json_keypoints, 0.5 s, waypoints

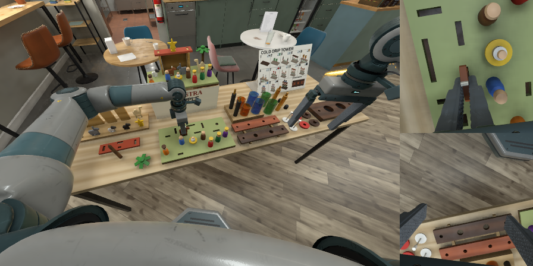R 479 -353 280, 0 0 -100, 0 100 0, 128. L 566 146 64, 0 0 -100, -93 -36 0, 10. Base. Camera 129 7 638, 60 7 -80, 11 -99 0
{"right": {"points": [479.5, -352.8, 400.0, 479.3, -426.7, 279.9, 479.3, -278.7, 280.0]}, "left": {"points": [565.1, 146.7, 183.8, 551.9, 140.9, 63.8, 579.4, 151.6, 63.8]}, "base": [0.0, 0.0, 0.000]}

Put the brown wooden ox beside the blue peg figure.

{"right": {"points": [479.5, -352.2, 400.1, 479.5, -426.2, 280.1, 479.4, -278.2, 280.1]}, "left": {"points": [564.7, 146.4, 171.2, 555.8, 143.1, 51.2, 574.5, 150.2, 51.3]}, "base": [-0.3, 0.0, 0.000]}
